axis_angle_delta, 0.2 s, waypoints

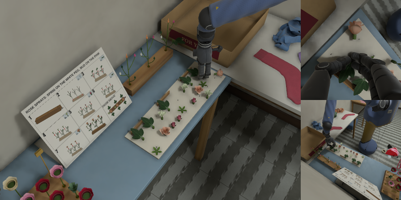R 122 -982 33, -4 4 -100, 25 97 3, 0, tips 0 -11 176, 15 9 177, -15 12 178. Base. Camera 730 -60 1183, -22 -58 -78, -94 35 0

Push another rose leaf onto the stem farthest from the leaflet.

position: 0.0 0.0 0.0; rotation: 0.95 -0.29 0.12 0.1; gripper: 0.0; thumb: 0.0 0.2 -0.1; index: 0.0 -0.1 0.0; middle: 0.0 -0.3 -0.1
base: 0.0 0.0 0.0
